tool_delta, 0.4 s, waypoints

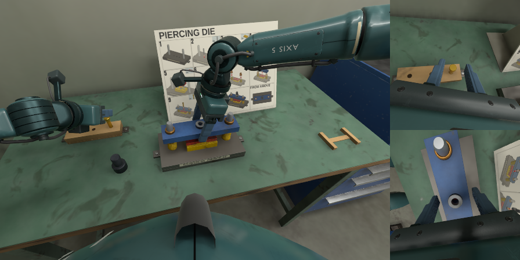R 13 362 348, -24 97 -5, -22 0 98, 70. L -282 353 401, 5 63 78, 100 0 -6, 42. Base. Head 0 47. Camera 1305, 0 73 68, 100 0 0

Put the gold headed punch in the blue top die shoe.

R499499501500500500500 L488500524500500500500 B500500500
